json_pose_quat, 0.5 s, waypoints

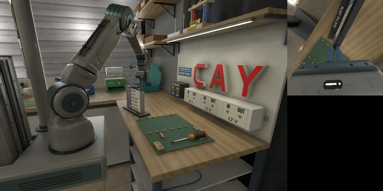R 432 409 1090, 0 0 -100, 66 75 0, 8. Base. Camera 192 -513 1285, 25 93 -25, 96 -27 -2
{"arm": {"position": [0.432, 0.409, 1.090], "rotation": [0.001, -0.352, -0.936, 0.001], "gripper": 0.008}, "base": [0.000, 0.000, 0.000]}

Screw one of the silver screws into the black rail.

{"arm": {"rotation": [0.000, -0.579, -0.815, 0.002], "gripper": 0.023}}
